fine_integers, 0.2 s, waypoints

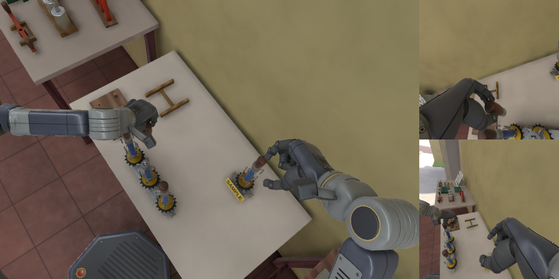R 476 -212 1391, -21 37 -90, 87 49 0, 24, tips 15 20 124, 15 74 125, 7 43 74, -10 40 66, -22 39 60. L 483 141 1100, 0 0 -100, -99 -11 0, 22, tips 15 -27 124, 24 -64 126, 6 -64 125, -10 -42 56, -22 -42 51. Base. Camera 232 -172 1946, 37 15 -92, 59 -80 10
47607,-21154,139101,-13840,-23672,-3118,2353,1465,1994,12417,1518,7390,12514,659,4304,7359,-979,4011,6572,-2169,3937,5955,48345,14053,110008,-23380,20938,-43,2221,1493,-2689,12431,2371,-6378,12610,575,-6441,12514,-1043,-4231,5626,-2181,-4202,5072,0,0,0

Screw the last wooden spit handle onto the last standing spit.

47587,-21215,139124,-13845,-23673,-3114,2372,1477,1990,12418,1514,7293,12513,623,4351,7339,-984,4007,6560,-2122,3935,5891,44872,10922,109957,-24097,20109,-20,738,1693,-4463,11940,2197,-5278,12291,563,-5768,12276,-1066,-4253,5606,-2137,-4203,5061,3,-24,-3
